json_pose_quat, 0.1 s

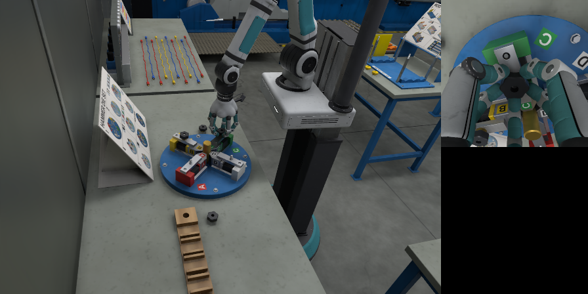R 364 107 107, 0 0 -100, 37 93 0, 32, tips 0 -24 146, 23 -7 146, 14 19 146, -14 19 146, -23 -7 146. Base. Camera 593 1102 835, -18 -76 -62, -98 16 8
{"arm": {"position": [0.364, 0.107, 0.107], "rotation": [0.001, -0.190, -0.982, 0.000], "gripper": 0.032, "thumb": [0.000, -0.024, 0.146], "index": [0.023, -0.007, 0.146], "middle": [0.014, 0.019, 0.146], "ring": [-0.014, 0.019, 0.146], "little": [-0.023, -0.007, 0.146]}, "base": [0.000, 0.000, 0.000]}

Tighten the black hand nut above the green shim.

{"arm": {"position": [0.363, 0.107, 0.108], "rotation": [0.001, -0.406, -0.914, 0.001], "gripper": 0.017, "thumb": [0.000, -0.012, 0.140], "index": [0.005, -0.002, 0.136], "middle": [0.003, 0.004, 0.137], "ring": [-0.003, 0.004, 0.137], "little": [-0.005, -0.002, 0.137]}}
